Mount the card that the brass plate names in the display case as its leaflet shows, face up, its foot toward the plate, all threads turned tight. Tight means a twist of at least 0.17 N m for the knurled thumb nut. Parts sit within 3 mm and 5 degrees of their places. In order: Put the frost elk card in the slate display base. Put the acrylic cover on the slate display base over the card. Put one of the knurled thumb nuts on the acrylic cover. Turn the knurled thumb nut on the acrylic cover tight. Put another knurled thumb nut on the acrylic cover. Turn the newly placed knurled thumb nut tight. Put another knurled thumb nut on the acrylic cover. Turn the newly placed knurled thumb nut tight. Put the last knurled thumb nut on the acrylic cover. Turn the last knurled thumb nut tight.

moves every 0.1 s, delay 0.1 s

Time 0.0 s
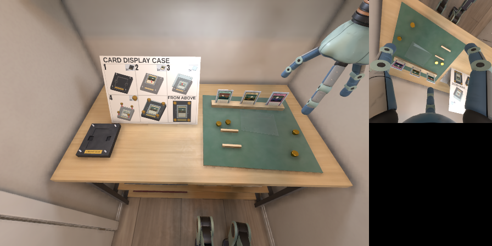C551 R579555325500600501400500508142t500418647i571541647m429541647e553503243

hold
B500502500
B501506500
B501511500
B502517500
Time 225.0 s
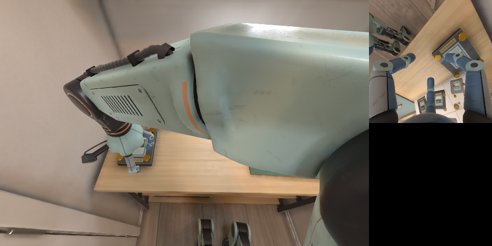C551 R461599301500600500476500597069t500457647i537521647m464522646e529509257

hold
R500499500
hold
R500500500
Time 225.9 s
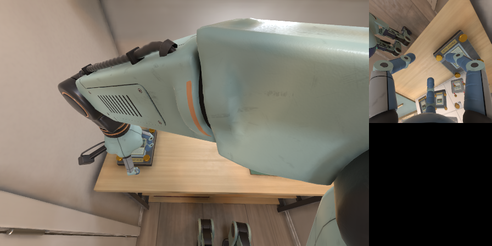C551 R461598299500600500476500597070t500457647i537521646m463521646e530509256

done
